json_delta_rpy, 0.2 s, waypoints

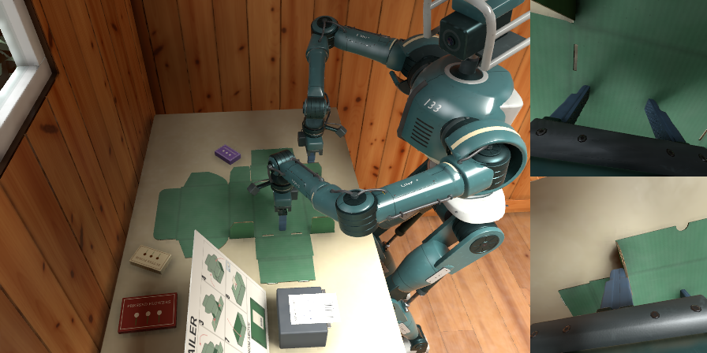R 374 -124 71, 0 -1 -100, 1 100 -1, 0. L 484 46 15, 0 0 -100, -2 -100 0, 85. Base. Camera 576 942 1023, -4 -73 -69, -100 7 -2

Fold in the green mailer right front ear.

{"right": {"position": {"x": 1.0, "y": 53.4, "z": -55.7}, "rotation": {"roll": 0.4, "pitch": 0.0, "yaw": -0.1}}, "left": {"position": {"x": -0.3, "y": 0.9, "z": -14.9}, "rotation": {"roll": 1.0, "pitch": 0.1, "yaw": 0.0}, "grip": 0.78}, "base": {"forward": -0.5, "left": 0.0, "turn_left": 0.0}}
